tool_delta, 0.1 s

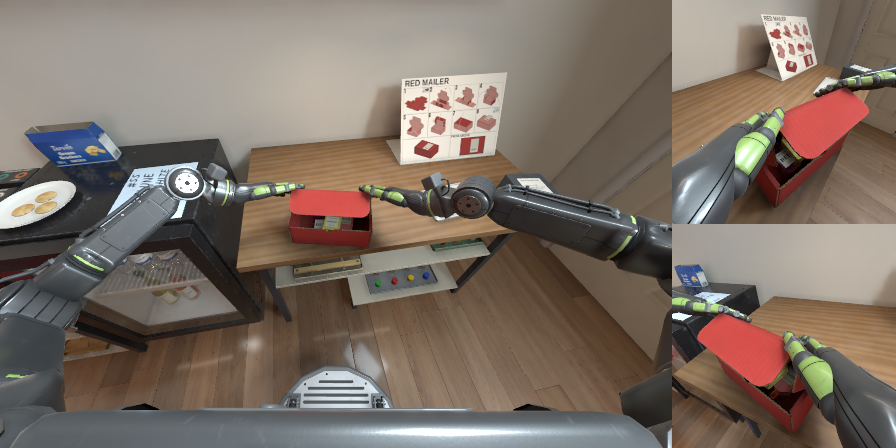R 91 429 367, -63 75 -20, -31 0 95, 30, tips 56 103 75, 26 144 97, 4 153 102, -20 143 100, -40 123 85. L -129 431 381, 59 75 -30, -46 0 -89, 31, tips 55 -104 74, 27 -144 97, 3 -155 100, -18 -145 98, -40 -123 85. Base. Head 0 50. Camera 1376, 0 77 64, 100 0 0

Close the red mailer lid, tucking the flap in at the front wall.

R494498496512489490499t500500500i500499501m500500500r503499501l500500500 L492501495489489509498t500500500i500500500m501503504r501500500l501500501 B500500500
